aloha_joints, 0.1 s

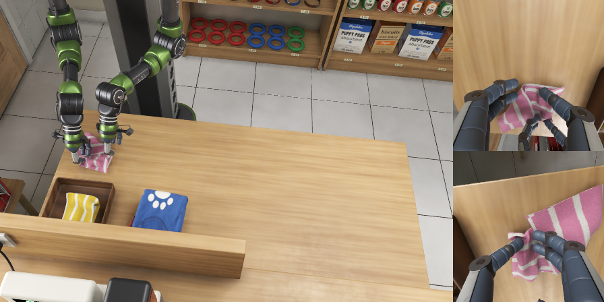R joints -23 8 86 -14 -58 -154, 544 -39 29, -3 4 -100, -100 -3 3, 14, tips 0 -16 145, 12 15 146, -12 14 146. L joints -21 0 101 -12 -65 -156, 502 71 63, -4 -5 -100, 100 0 -4, 34, tips 0 26 146, 12 -25 147, -12 -24 146. Torso joints 673. Base. Camera 1303 588 1356, -55 -6 -83, -17 99 4
[-0.369, 0.007, 1.759, -0.204, -1.131, -2.728, 0.27, 0.000, 0.026, 0.146, 0.012, -0.025, 0.147, -0.012, -0.024, 0.146, -0.408, 0.137, 1.504, -0.243, -1.006, -2.690, 0.11, 0.000, -0.016, 0.145, 0.012, 0.015, 0.146, -0.012, 0.014, 0.146, 0.673, 0.000, 0.000, 0.000]

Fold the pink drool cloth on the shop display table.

[-0.369, 0.007, 1.759, -0.204, -1.131, -2.728, 0.27, 0.000, 0.025, 0.146, 0.012, -0.024, 0.147, -0.012, -0.024, 0.146, -0.403, 0.140, 1.542, -0.234, -1.045, -2.708, 0.28, 0.000, -0.027, 0.146, 0.012, 0.025, 0.146, -0.012, 0.026, 0.146, 0.673, 0.000, 0.000, 0.000]
